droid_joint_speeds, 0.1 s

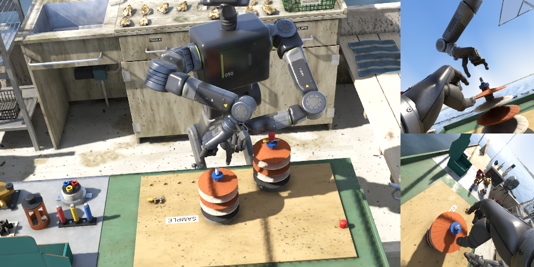R joints 119 28 -121 85 99 -109 149, 485 -261 266, 0 0 -100, -23 -97 0, 46, tips 15 6 125, 15 89 125, 6 44 74, -10 40 66, -21 39 59. L joints 59 3 -107 99 -58 -82 112, 413 -190 194, 81 -52 -26, -29 4 -96, 21, tips 15 -22 125, 15 -72 126, 6 -44 74, -10 -40 66, -21 -39 60. Torso joints 364. Base. Camera 1807 -693 1538, -74 22 -64, 34 94 -8

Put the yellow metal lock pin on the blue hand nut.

[0.00, 0.00, 0.00, 0.00, 0.00, 0.00, 0.00, 0.69, 0.000, 0.041, -0.001, 0.001, -0.048, -0.003, 0.000, 0.000, 0.000, 0.000, 0.000, 0.000, 0.000, 0.000, 0.000, 0.02, 0.09, 0.43, 0.35, 0.53, -0.16, -0.08, 0.77, 0.000, 0.000, 0.000, 0.000, 0.000, 0.000, 0.000, 0.000, 0.000, 0.000, 0.000, 0.000, 0.000, 0.000, 0.000, 0.000, 0.000, 0.000, 0.00]
